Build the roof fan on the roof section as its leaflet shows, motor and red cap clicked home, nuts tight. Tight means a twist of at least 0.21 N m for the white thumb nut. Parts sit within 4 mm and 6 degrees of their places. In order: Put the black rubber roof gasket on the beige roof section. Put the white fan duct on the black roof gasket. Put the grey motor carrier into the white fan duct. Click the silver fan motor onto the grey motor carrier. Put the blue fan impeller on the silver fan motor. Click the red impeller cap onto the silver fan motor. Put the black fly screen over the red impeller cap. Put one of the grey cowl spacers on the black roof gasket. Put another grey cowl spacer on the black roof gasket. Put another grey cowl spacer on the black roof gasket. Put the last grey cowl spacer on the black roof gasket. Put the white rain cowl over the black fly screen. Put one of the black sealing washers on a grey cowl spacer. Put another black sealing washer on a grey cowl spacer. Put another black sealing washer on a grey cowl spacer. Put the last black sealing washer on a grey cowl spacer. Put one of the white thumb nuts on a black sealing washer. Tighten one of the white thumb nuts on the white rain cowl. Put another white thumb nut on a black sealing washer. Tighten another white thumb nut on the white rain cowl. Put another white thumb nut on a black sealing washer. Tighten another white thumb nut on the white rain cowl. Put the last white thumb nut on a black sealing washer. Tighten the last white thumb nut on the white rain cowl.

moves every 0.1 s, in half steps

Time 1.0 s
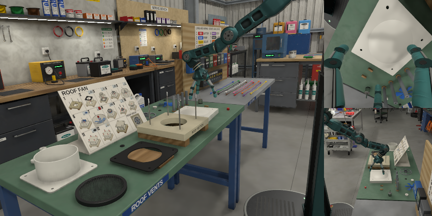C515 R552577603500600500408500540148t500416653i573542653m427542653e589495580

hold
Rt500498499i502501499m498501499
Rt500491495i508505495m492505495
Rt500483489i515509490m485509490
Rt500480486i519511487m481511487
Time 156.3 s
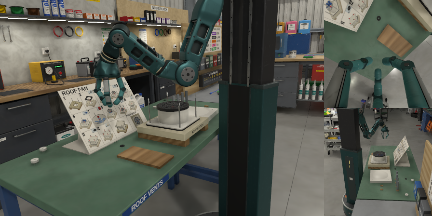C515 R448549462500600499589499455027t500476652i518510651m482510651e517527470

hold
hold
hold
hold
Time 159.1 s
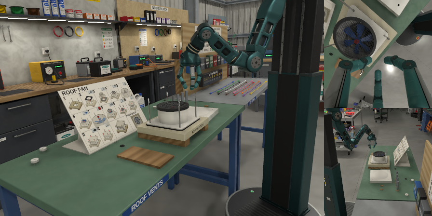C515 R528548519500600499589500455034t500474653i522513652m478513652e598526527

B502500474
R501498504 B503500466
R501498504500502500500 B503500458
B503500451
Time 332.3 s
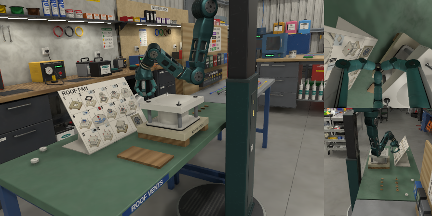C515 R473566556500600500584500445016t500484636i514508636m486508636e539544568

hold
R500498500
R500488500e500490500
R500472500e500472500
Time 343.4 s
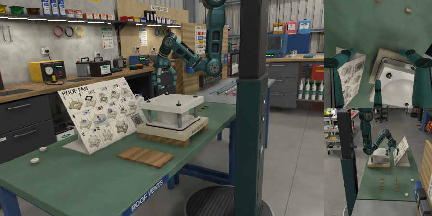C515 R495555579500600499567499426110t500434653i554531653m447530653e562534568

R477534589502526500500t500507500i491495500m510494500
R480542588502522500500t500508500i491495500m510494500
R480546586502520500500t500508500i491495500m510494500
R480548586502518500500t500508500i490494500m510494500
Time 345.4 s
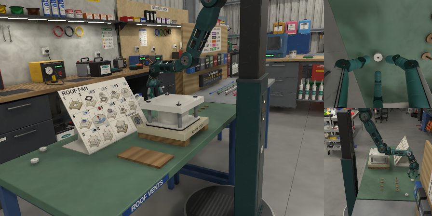C515 R479592652500600500537500407043t500470652i526515652m475515653e535524594

R498514500
R498530500
R500538500
R500538500
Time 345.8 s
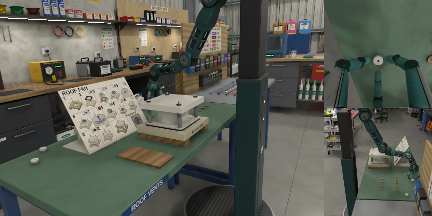C515 R479599652500600500537500407043t500470652i526515652m474515653e534523594

R500534500
R500526500502502502500
R500514498
hold
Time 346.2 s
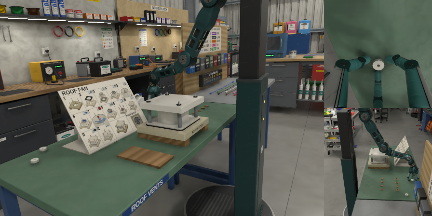C515 R479603652499600500536501407043t500470652i526515652m474515653e533522595

hold
R500500500t500502500i498499500m503498499
Rt500508500i493496500m508495499
Rt500511500i490494500m510494499
Rt500508500i493496500m503498500
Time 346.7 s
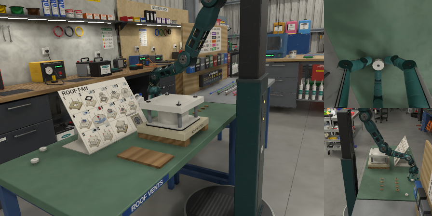C515 R479604652499600500536501407030t500476652i521512652m480511652e533523595

Rt500507497i491495496m509495496
Rt500515492i480488488m520488488
Rt500524486i469482478m531482478
Rt500525485i468482476m532482476
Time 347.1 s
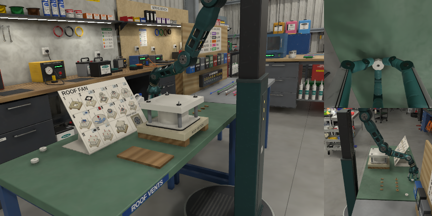C515 R479603652499600500536501407023t500480651i518510652m483510651e533523595

Rt500524486i469482477m531482477
hold
hold
R498480498
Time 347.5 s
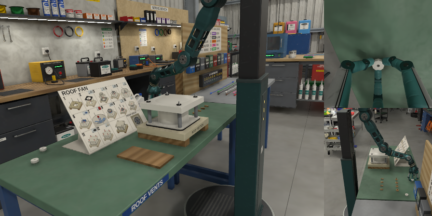C515 R479604652499600500536501407022t500481651i517510651m484510651e533523595

R498460487500498500500
R493452460500490498500
R486454432500484500500
R485456414500480500500
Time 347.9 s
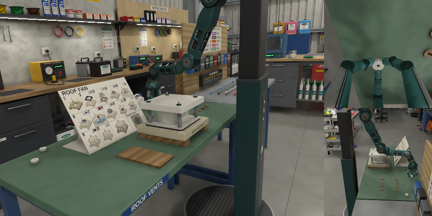C515 R477595646500600501541501409022t500481651i517510651m484510651e537526589

R487460406498478498500
R487460404498478500500
R491460403498478500500
R498460402498476500500
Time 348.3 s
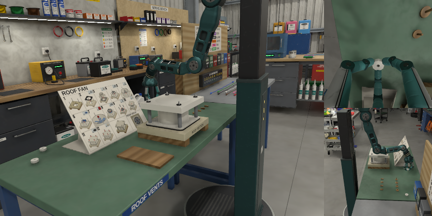C515 R475586625499600501555501416022t500481651i517510651m484510651e544530579

R502458403498476500500
R506456403498474500500
R509456404498474498500
R511456404498474498500
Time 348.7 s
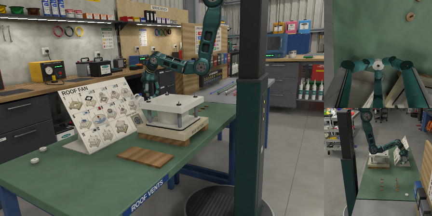C515 R476575601500600501571501430022t500481651i517510651m484510651e551532572

R513454407498474500500
R517452408498472500500
R519452410498472500500
R521450410498472498500
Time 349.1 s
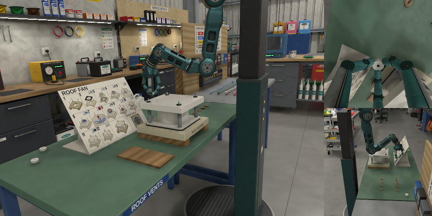C515 R479565581499600501584501446022t500481651i517510651m484510651e555533569

R521450410498470498500
R517458416498472500500
R516466424498474500500
R515476428498474498500
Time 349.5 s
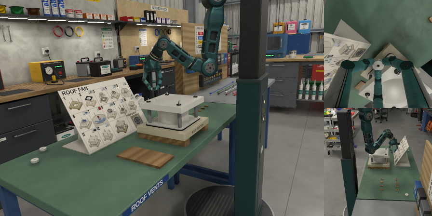C515 R484555563499600501594501465022t500481651i517510651m484510651e555533566

R515484428498472498500
R515488417498470500500
R517488410498468500500
R517490410498468498500
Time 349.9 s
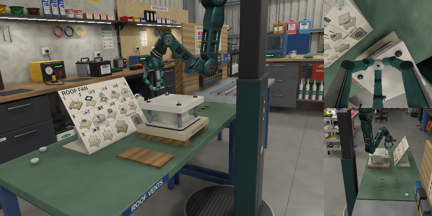C515 R487552545499600500599501487022t500481651i517510651m484510651e554533564

R517494410498468498500
R515498405498468500500
R516498399498468500500
R519496398498468500500
